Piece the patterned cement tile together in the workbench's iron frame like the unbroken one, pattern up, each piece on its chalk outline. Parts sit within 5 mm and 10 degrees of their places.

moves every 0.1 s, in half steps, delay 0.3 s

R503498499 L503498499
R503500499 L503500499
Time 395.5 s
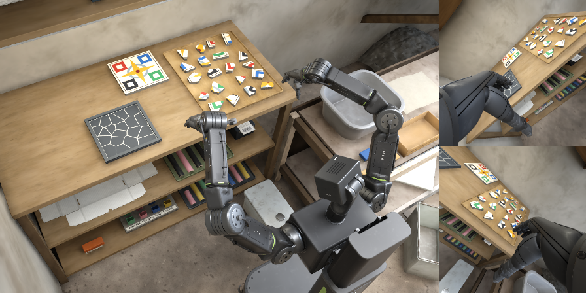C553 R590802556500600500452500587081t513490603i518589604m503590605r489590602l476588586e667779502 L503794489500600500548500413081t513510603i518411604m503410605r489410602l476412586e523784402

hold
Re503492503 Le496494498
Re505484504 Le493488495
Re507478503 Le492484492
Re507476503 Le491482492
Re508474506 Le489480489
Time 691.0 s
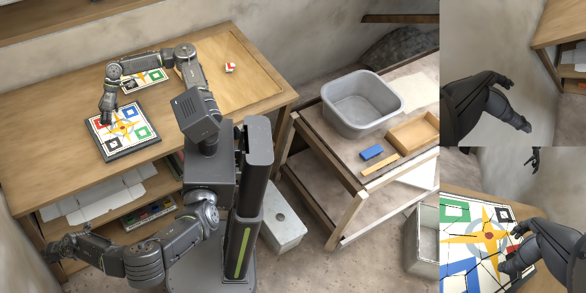C553 R411851556502600499463500407060t512503605i520576605m505576606r491534556l482533550e486800591 L393841395500600501599500483079t513507604i520415606m505415605r492466555l482467550e471757357

R558498588502584501500e609506490
R561498587502584501500e605506484
R564498584502584501500e596500480
R565500582500586500500e589496475
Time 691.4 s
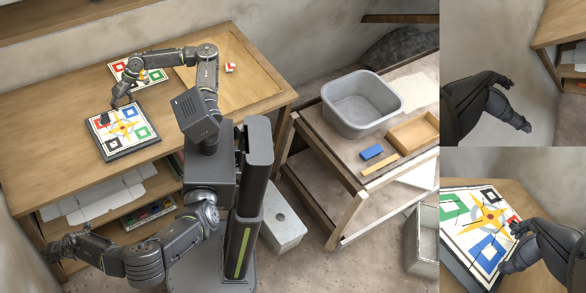C553 R420851573502600498421500438060t512503605i520576605m505576606r491534556l482533550e508801593 L393841395500600501599500483079t513507604i520415606m505415605r492466555l482467550e471757357

R567498581500586500500e581492474
R570498580500584500500e573488472
R572498576501584498500e566490474
R574498575501584498500e559494473
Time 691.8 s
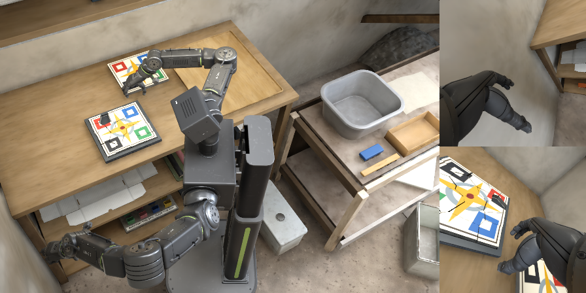C553 R432851588500600498401500488060t512503605i520576605m505576606r491534556l482533550e526801590 L393841395500600501599500483079t513507604i520415606m505415605r492466555l482467550e471757357

R576498572503586499500
R578498571502586501500
R582498568502586501500
R585498567501586498500e529502482
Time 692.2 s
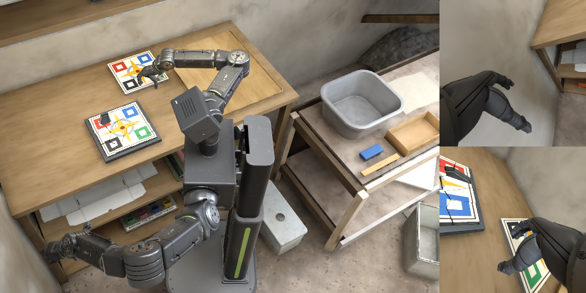C553 R444851603500600498408501540060t512503605i520576605m505576606r491534556l482533550e539799585 L393841395500600501599500484079t513507604i520415606m505415605r492466555l482467550e470757357

R586500563501586498500e523506486
R587500561501586498500
R590500558501586498500e510476491
R591500556501586498500e499448497
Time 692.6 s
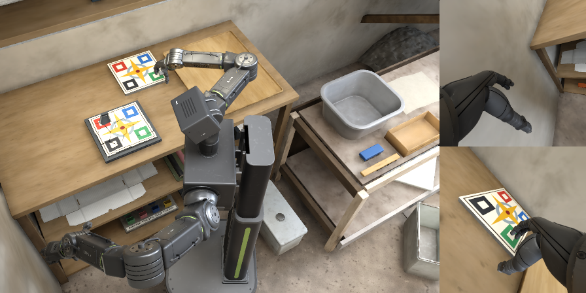C553 R459851616499600499442500581060t512503605i520576605m505576606r491534556l482533550e546799580 L393841395500600501599500484079t513507604i520415606m505415605r492466555l482467550e470757357

R593498553501586498500e488430502
R593498551499586497500e479420504
R595500547499584497500e472418503
R597500544499584497500e465424505
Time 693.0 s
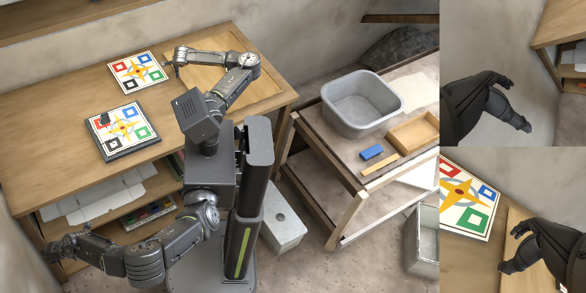C553 R475851627499600500491500600060t512503605i520576605m505576606r491534556l482533550e549796578 L393840395500600501599500484079t513507604i520415606m505415605r492466555l482467550e471758357

R597498542501586498500e458430506
R599498538501586498500e451436507
R600500536501586498500e446442509
R601500533499586497500e441452512
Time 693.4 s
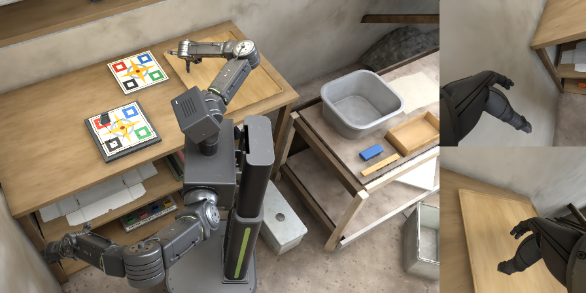C553 R492851636499600500543501590060t512503605i520576605m505576606r491534556l482533550e545782579 L393841395500600501599500483079t513507604i520415606m505415605r492466555l482467550e470757357

R603500529499586497500e437462514
R604504527500586500500e436478518
R601510524500584500500e438496523
R594516519501578498500e443512526
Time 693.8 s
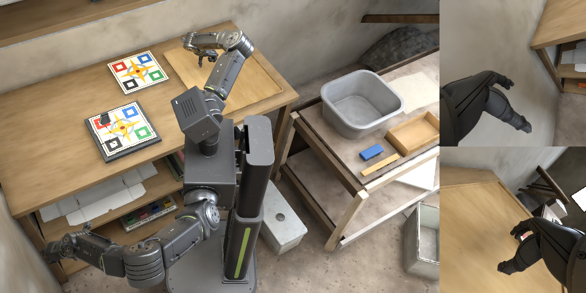C553 R510851643500600500583500555060t512503605i520576605m505576606r491534556l482533550e536771580 L393841395500600501599500483079t513507604i520415606m505415605r492466555l482467550e470757357

R585520515501568498500e449524528
R568520509501552498500e459528524
R550514506500538500500e468526519
R527508503
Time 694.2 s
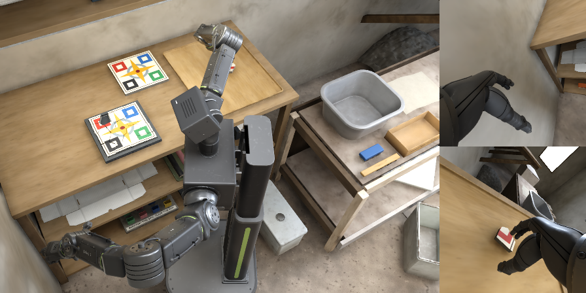C553 R528854647500600500600500507060t512503605i520576605m505576606r491534556l482533550e525769583 L393841395500600501599500484079t513507604i520415606m505415605r492466555l482467550e470757357

R513502501500508500500
hold
hold
hold
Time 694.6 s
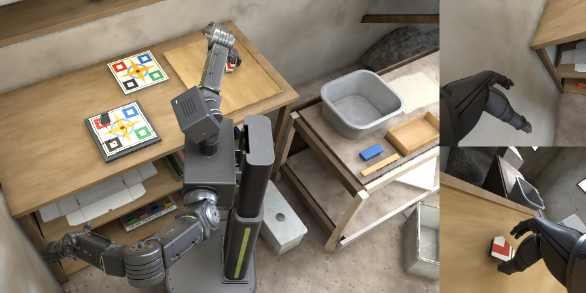C553 R536856649500600500599500485060t512503605i520576605m505576606r491534556l482533550e519773587 L393841395500600501599500484079t513507604i520415606m505415605r492466555l482467550e470757357

hold
R502498496
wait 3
R503512497t500502500i500496500m500497500
R506524496t500504500i500494500m500495500
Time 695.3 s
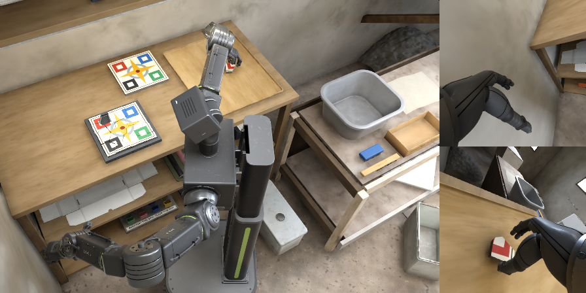C553 R536856648500600500599500485060t512503605i520576605m505576606r491534556l482533550e519774587 L393841395500600501599500483079t513507604i520415606m505415605r492466555l482467550e470757357

R503530497t500505500i500494500
R503526497t500504500i500494500m500495500
R503518499t500504500i500494500m500495500
R503510499t500504500m500495500
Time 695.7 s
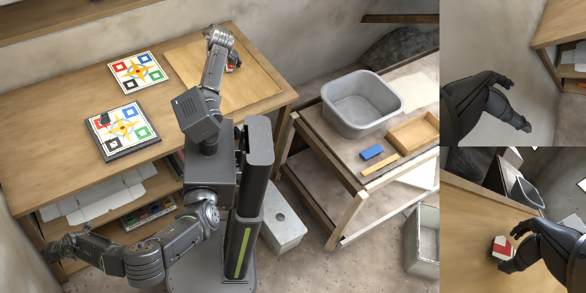C553 R536859648500600500599500485054t512506605i520571605m505572606r491534556l482533550e519775587 L393841395500600501599500483079t513507604i520415606m505415605r492466555l482467550e470757357

Rt500504500i500495500m500495500
Rt500504500i500495500m500495500
Rt501500500i500501500m500494500
Ri500501500m500494500
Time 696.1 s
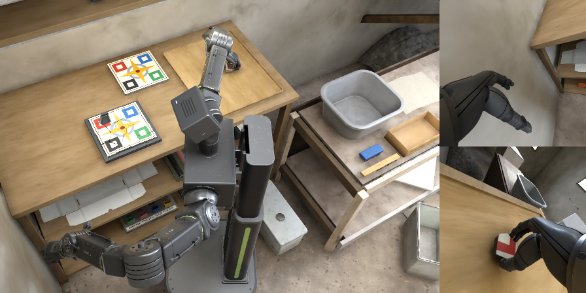C553 R536862648500600500599500485043t512510605i520565605m505567606r491534556l482533550e518777588 L393841395500600501599500483079t513507604i520415606m505415605r492466555l482467550e470757357

Rm500494500
Rt500503500i500499500m500499499
Rt500509499i500497500m500498499r500500498l500500499
Rt500511499i500496500l501500498
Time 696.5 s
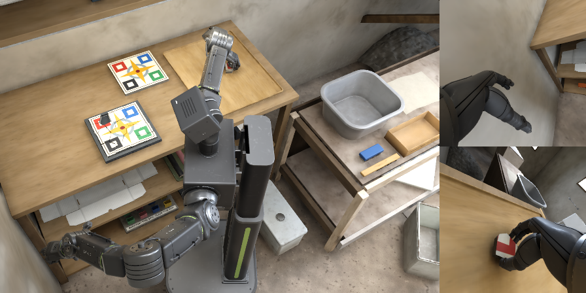C553 R536862648500600500599500485040t513510605i520565605m505561606r491534556l482533550e518777588 L393841395500600501599500484079t513507604i520415606m505415605r492466555l482467550e470757357

Rt500510499i500495500m500495499r500500497
R502496496t500511499i500494499m500494498l501501498
R502488496r500500498l501500498
R501476498t500512498i499494499m500493498r500500498
R499464497t500513498r500500498l500500498
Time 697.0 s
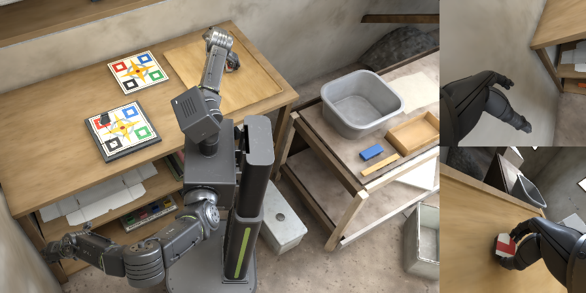C553 R536862648500600500599500485038t513512604i520564605m505561606r491534554l482533549e518777588 L393841395500600501599500484079t513507604i520415606m505415605r492466555l482467550e470757357

R493458495500496500500r500500498l500500498
R481458489500486500500t500514498i499493499m500493498r500500498
R462462482500474500500t501515498m500492498r500500498l500501498
R438470473500458500500t501516497i500492498m500491497r500501498
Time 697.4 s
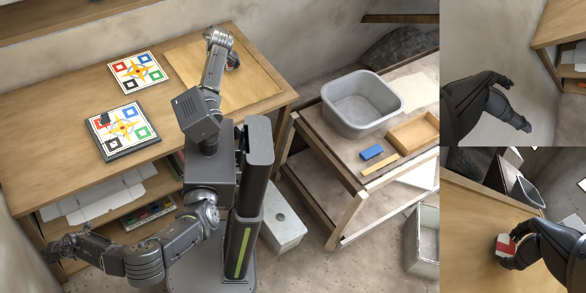C553 R536859648500600500599500485037t513512604i520563605m505560605r492534551l483533546e519775588 L393840395500600501599500484079t513507604i520415606m505415605r492466555l482467550e470757357

R415478464500444500500
R396486453499430502500i500492499r500501499l500501499
R384492446499422502500
R379498442499418502500
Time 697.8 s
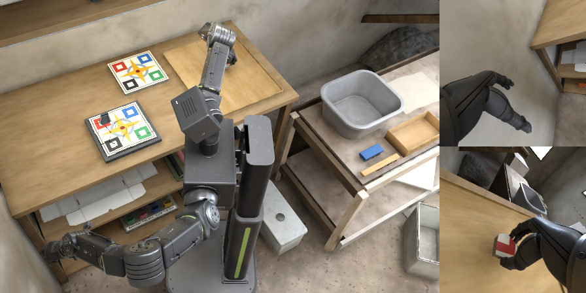C553 R530853646501600500600499499036t512512604i520563605m505560605r492534549l482534544e519767584 L393840395500600501599500484079t513507604i520415606m505415605r492466555l482467550e470757357

R378500439499418502500i499493499r500501499
R379500437499418502500
R382498436499416502500
R382498434499416502500
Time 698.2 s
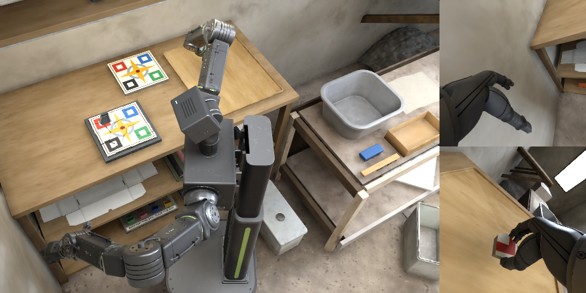C553 R510851637501600500590499544036t512512604i520563605m505560605r492535548l482535543e517756578 L393841395500600501599500484079t513507604i520415606m505415605r492466555l482467550e470757357

R383498432499416502500
R384500431499416502500
R385500429499416502500
R386500427499416502500
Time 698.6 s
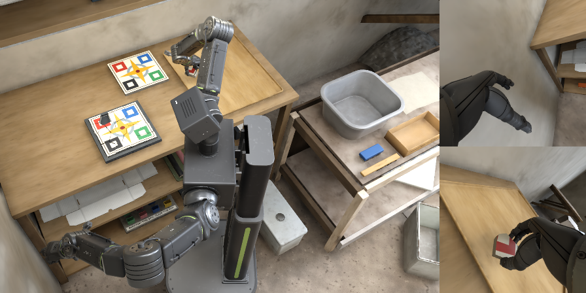C553 R488851625501600500556499583036t512512604i520563605m505560605r492535547l482535543e515751575 L393841395500600501599500484079t513507604i520415606m505415605r492466555l482467550e470757357

R386500425497416501500
R389500424497418501500
R389498424499418502500
R390498422499416502500t502517498m500492498r500501499
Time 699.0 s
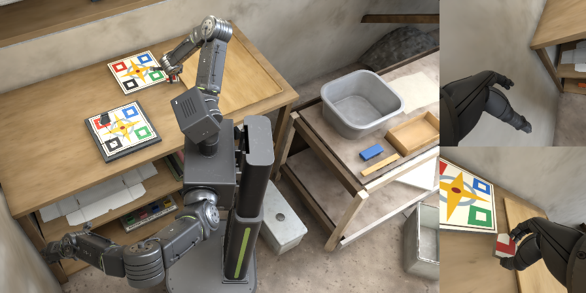C553 R466851612501600501506499600036t512512604i520563605m505560605r492535547l482535543e514751575 L393841395500600501599500484079t513507604i520415606m505415605r492466555l482467550e470757357

R391498420499416502500e469520517
R393498419499416502500e460520518
R394498417499416502500e454522517
R395498416498416504500e446522514
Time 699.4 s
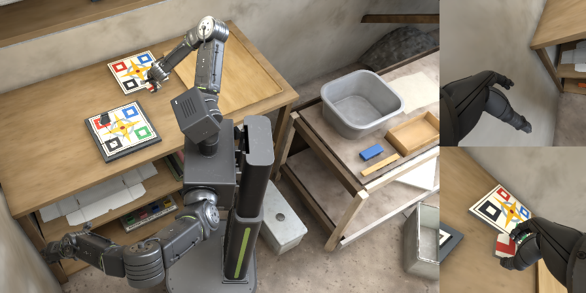C553 R446851598501600501456500590036t512512604i520563605m505560605r492536547l482535543e510755578 L393841395500600501599500484079t513507604i520415606m505415605r492466555l482467550e470757357

R395500416497416503500
R397502415497416501500
R399506415499418502500
R406512420498424504500
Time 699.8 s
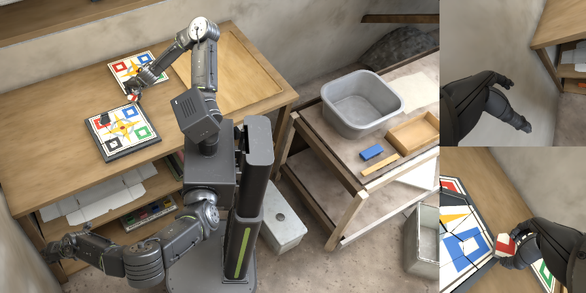C553 R427851583501600501417501555036t513513605i520563605m506560606r492536547l482535543e502758581 L393841395500600501599500484079t513507604i520415606m505415605r492466555l482467550e470757357

R418514428498434504500
R436512442498448504500
R455510457499462502500
R475504476499478502500
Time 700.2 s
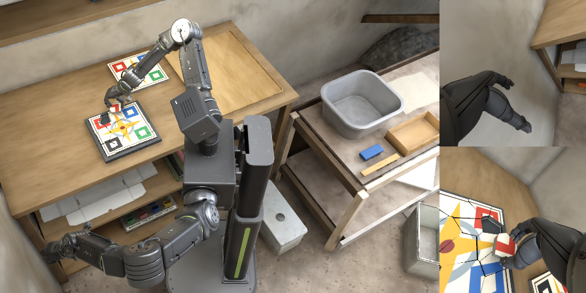C553 R409853567501600501400501507036t513513605i520563605m506560606r492536547l482535543e485757578 L393841395500600501599500484079t513507604i520415606m505415605r492466555l482467550e471757357

hold
R497498501
R501498503499500502500
hold
